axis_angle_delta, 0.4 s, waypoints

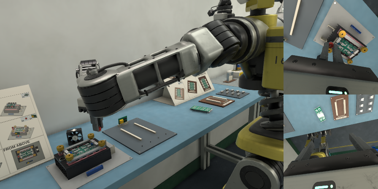R 298 -286 362, 0 0 -100, 0 -100 0, 110. L 412 382 113, 0 0 -100, -33 94 0, 14. Base. Camera -232 709 428, 73 -62 -28, -66 -75 -7

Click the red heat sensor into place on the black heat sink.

right position: 0.0 0.0 0.0
left position: -0.1 10.9 -0.5; rotation: 0.01 0.00 1.00 50.5; gripper: 0.7
base: 0.0 0.0 0.0
